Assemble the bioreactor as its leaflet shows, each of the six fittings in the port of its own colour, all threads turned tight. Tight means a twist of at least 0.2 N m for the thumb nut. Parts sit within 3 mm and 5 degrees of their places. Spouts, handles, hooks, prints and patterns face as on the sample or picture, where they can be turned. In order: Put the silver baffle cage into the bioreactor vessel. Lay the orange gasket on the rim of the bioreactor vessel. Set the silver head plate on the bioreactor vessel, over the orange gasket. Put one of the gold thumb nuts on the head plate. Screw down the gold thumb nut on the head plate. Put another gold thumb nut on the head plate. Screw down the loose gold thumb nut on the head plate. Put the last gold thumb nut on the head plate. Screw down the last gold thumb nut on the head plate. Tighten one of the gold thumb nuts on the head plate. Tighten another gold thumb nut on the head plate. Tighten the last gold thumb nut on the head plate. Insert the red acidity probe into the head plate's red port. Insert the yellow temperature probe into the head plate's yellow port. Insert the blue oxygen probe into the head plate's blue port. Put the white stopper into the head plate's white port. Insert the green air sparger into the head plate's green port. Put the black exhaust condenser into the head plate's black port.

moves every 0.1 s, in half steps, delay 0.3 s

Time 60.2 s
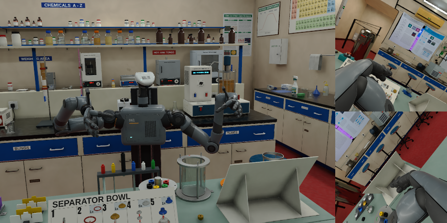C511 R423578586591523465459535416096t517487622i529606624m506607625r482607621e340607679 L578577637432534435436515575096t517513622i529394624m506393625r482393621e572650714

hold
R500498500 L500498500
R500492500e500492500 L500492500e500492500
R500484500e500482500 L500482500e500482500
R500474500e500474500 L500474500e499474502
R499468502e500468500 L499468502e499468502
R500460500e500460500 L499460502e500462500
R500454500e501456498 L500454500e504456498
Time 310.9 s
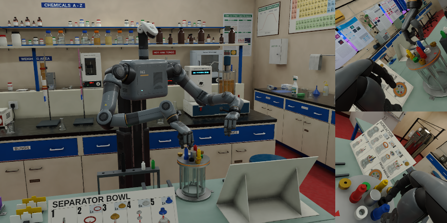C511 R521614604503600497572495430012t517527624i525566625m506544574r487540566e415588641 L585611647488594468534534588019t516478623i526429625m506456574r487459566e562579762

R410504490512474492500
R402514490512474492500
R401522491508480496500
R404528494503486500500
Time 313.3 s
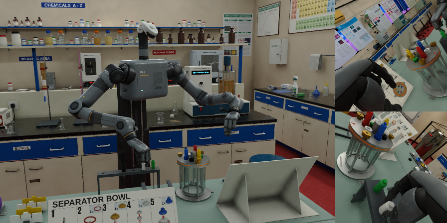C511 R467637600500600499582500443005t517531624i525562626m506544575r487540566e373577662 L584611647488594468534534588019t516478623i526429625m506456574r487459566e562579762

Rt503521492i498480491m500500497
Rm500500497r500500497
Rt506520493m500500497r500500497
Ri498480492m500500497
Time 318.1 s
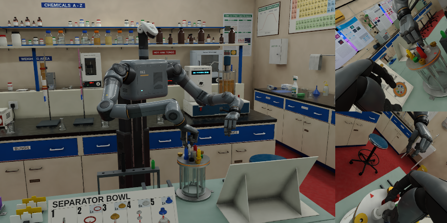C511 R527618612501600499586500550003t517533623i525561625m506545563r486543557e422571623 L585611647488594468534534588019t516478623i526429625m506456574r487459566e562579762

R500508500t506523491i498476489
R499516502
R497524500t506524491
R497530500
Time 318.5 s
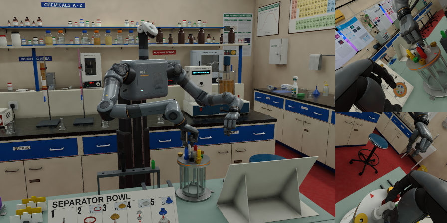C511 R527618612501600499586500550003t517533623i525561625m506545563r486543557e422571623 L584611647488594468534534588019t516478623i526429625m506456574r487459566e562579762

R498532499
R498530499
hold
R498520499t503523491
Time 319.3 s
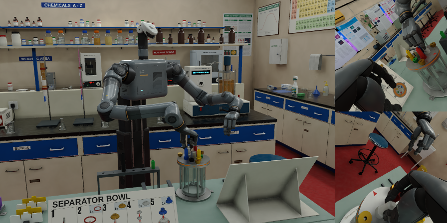C511 R526622613501600499586499550003t516533623i525560624m506545563r486543557e422573624 L584611647488594468534534588019t516478623i526429625m506456574r487459566e562579762

R500494500
hold
hold
Rt504518494i498483493
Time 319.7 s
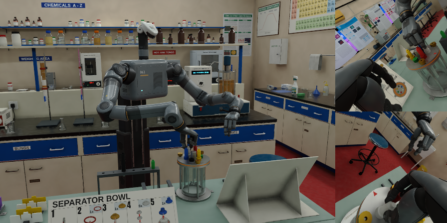C511 R526622613501600499586499550003t514533623i525560624m506545563r486543557e421573624 L585611647488594468534534588019t516478623i526429625m506456574r487459566e562579762

R500498500t502506498i500494498
Rt500499500i500501500
Rt500499500i500501500
Rt500499500i500502500
Rt500498500i500502500
Rt500497500i500503500
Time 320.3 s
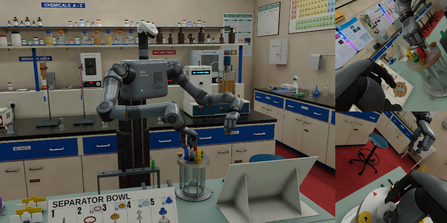C511 R526622613501600499586499550006t514531623i525561625m506545563r486543557e421573624 L585611647488594468534534588019t516478623i526429625m506456574r487459566e562579762

hold
Rt501498500i500501500m500499504r500499504
Rt502499500i500501500m500498507r500498506
R500498500t502499500m500499508r500498507
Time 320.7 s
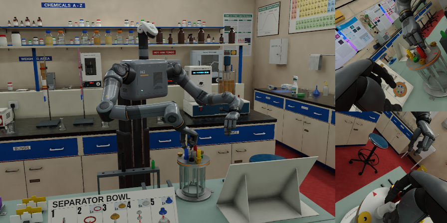C511 R526622613502600499586499550010t514528623i525564625m506545563r486543557e421573624 L585611647488594468534534588019t516478623i526429625m506456574r487459566e562579762

R500480500t502499500m500500506r500499505
R497462500m500500505r500500504
R488456498499504494500m500500503
R475460495501510486500t500497500i500504500
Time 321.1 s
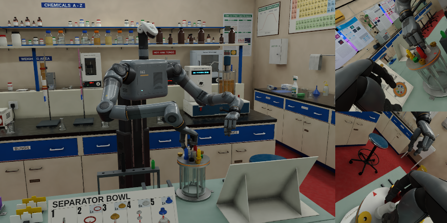C511 R526620613502600499586499550011t516527623i525565625m506544571r487540564e421572624 L585611647488594468534534588019t516478623i526429625m506456574r487459566e562579762

R458474491502518478500
R446488490499522476500t500497500
R442498489498526477500
R442504489498528480500
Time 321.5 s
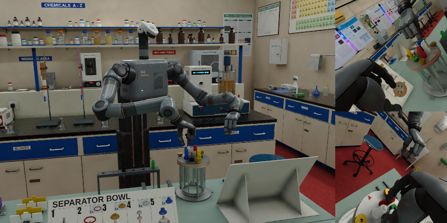C511 R522612611511599499589491544015t516525623i525568625m506543574r487541566e411572625 L585611647488594468534534588019t516478623i526429625m506456574r487459566e562579762

R444510490498530483500
R444512490497532487500
R444516490498534493500
R443518487500536500500
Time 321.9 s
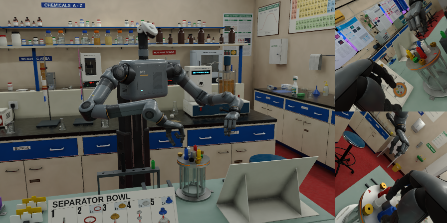C511 R509612609525597493594478525017t516523623i526569625m506544574r487541566e392573635 L584611647488594468534534588019t516478623i526429625m506456574r487459566e562579762

R446520487503534505500
R449522487505534509500
R450526488507532514500
R450530488510530516500
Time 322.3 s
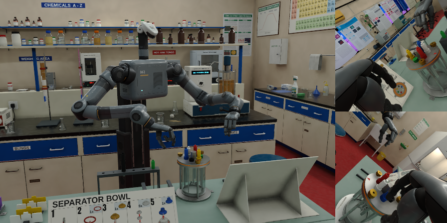C511 R497616606524596487597476500017t516523623i526569625m506544574r487541566e381575646 L584611647488594468534534588019t516478623i526429625m506456574r487459566e562579762

R455534486513526519500e498512522
R456540487515524520500
R466546488514518517500
R476550491513512513500
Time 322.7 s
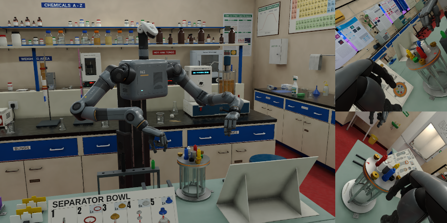C511 R486622604510599490597488477017t516523623i526569625m506544574r487541566e379577653 L585611647488594468534534588019t516478623i526429625m506456574r487459566e562579762

R490548497506506508500
R497540500502502504500
R500522500
hold
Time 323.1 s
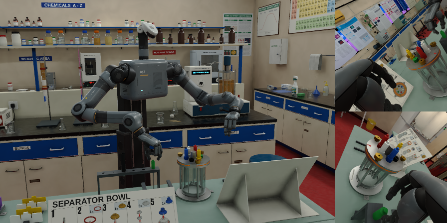C511 R480631602500600499594499467017t516523623i526569625m506544574r487541566e380579654 L585611647488594468534534588019t516478623i526429625m506456574r487459566e562579762

hold
R497500500t501502500i500498500
R496500499501502498500t501503500
Rt501509498i499491498m500500498r500500498
Rt500503500i500497500m500500501r500499500
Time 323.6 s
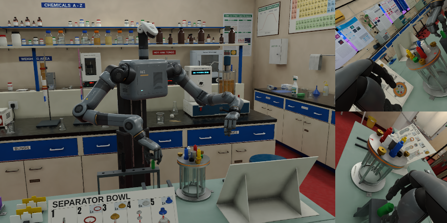C511 R480635602499600499594500467017t516523623i526569625m506544574r487541566e381580655 L585611647488594468534534588019t516478623i526429625m506456574r487459566e562579762

Rt500502501i500497501m500500501r500500501
Ri500499501
Rt500502500i500496500
Rt500505500i500495500
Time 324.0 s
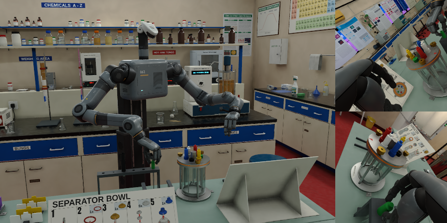C511 R480635602500600499594500466008t517529623i525564624m506543574r487540566e380580655 L584611647488594468534534588019t516478623i526429625m506456574r487459566e562579762

Ri500495500
Rt500502499i500497499
Rt501510497i499490496m500500498r500500498
Rt502518494i499483492m500500497r500500497
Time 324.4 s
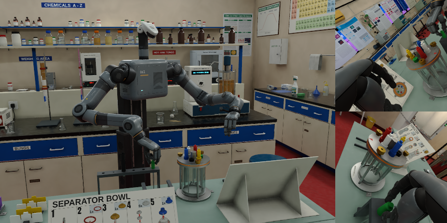C511 R480635602500600499594500466005t517530624i525561625m506544575r487541567e380580655 L585611647488594468534534588019t516478623i526429625m506456574r487459566e562579762

Rt503520493i499481492m500500497
Rt504520493m500500497r500500497
Rm500500497r500500497
Rm500500497r500500497
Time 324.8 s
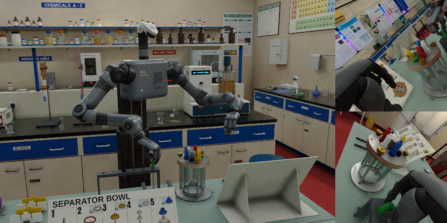C511 R480635602500600499594500466003t515531623i525558624m506544573r487541565e380580655 L585611647488594468534534588019t516478623i526429625m506456574r487459566e562579762

Ri498481492m500500497r500500497
hold
R500496500t506519494m500500497r500501497
R500478500
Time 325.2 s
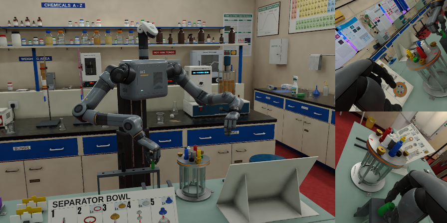C511 R480635602500600499594500466002t515532623i525559624m506544569r487541562e380580655 L585611647488594468534534588019t516478623i526429625m506456574r487459566e562579762

R500454500m500500497r500501498
R499426502
R499406502m500501498r500501499
R500396500
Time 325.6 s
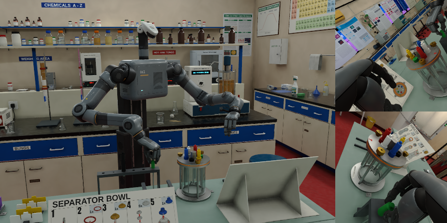C511 R480632602500600499594500466002t515532623i525559624m506544566r487542558e380579654 L585611647488594468534534588019t516478623i526429625m506456574r487459566e562579762

R500396500
R500404500500498500500
R504414501
R522422502500492500500
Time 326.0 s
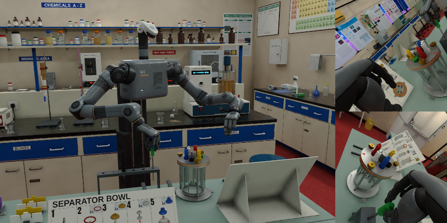C511 R480612602500600499594499466003t515532623i525559624m506545564r486543557e377573649 L584611647488594468534534588019t516478623i526429625m506456574r487459566e562579762

R542424503500486500500
R560426503500478500500
R573428506502472501500
R580432506500468500500t507519494e584484429
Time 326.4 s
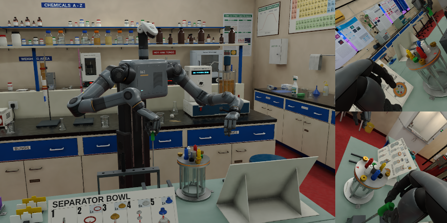C511 R483593602501600499595499470003t515532623i525559624m506545563r486543557e380568640 L584611647488594468534534588019t516478623i526429625m506456574r487459566e562579762

R582438508500466500500
R582444508500464500500
R582450508501464498500
R582458508500464497500
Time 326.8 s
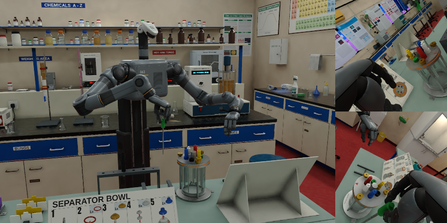C511 R499579603500600499600500490003t516532623i525559624m506545563r486543557e397564625 L585611647488594468534534588019t516478623i526429625m506456574r487459566e562579762

R583464509500464497500
R586474509500464500500
R589486508500464500500
R582506508498468499500
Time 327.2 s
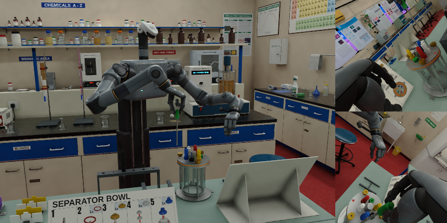C511 R516568605501600499598499518003t517532623i525559624m506545563r486543557e418559616 L584611647488594468534534588019t516478623i526429625m506456574r487459566e562579762

R570528506500474497500
R550552505500482497500
R532568503498486499500
R514566501
